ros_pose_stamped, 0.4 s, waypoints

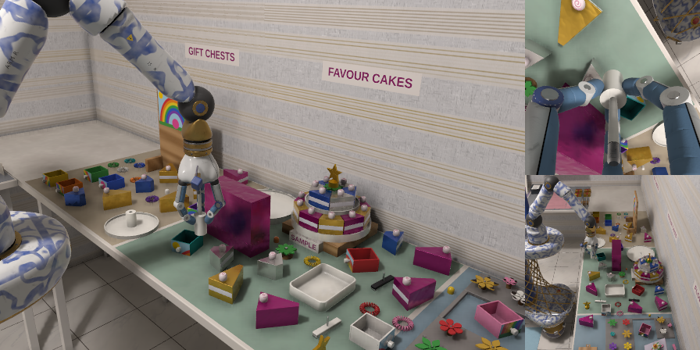R 483 -94 935, 1 0 -100, -47 88 0, 22, tips 0 -19 146, 17 10 146, -16 10 145. Base. Camera 31 -906 1391, 57 74 -36, 80 -60 2
pose: {position: {x: 0.4834, y: -0.0939, z: 0.9349}, orientation: {x: -0.243, y: 0.970, z: -0.001, w: 0.003}}
gripper: {position: 0.0225}
thumb: {thumb_x: 0.0000, thumb_y: -0.0188, thumb_z: 0.1458}
index: {index_x: 0.0174, index_y: 0.0100, index_z: 0.1459}
middle: {middle_x: -0.0162, middle_y: 0.0095, middle_z: 0.1454}
base: {forward: 0.0000, left: 0.0000, turn_left: 0.000}

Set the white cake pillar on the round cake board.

pose: {position: {x: 0.5042, y: -0.0969, z: 0.9906}, orientation: {x: -0.444, y: 0.896, z: -0.001, w: 0.003}}
gripper: {position: 0.0082}
thumb: {thumb_x: 0.0000, thumb_y: -0.0082, thumb_z: 0.1412}
index: {index_x: 0.0024, index_y: 0.0010, index_z: 0.1379}
middle: {middle_x: -0.0024, middle_y: 0.0015, middle_z: 0.1385}
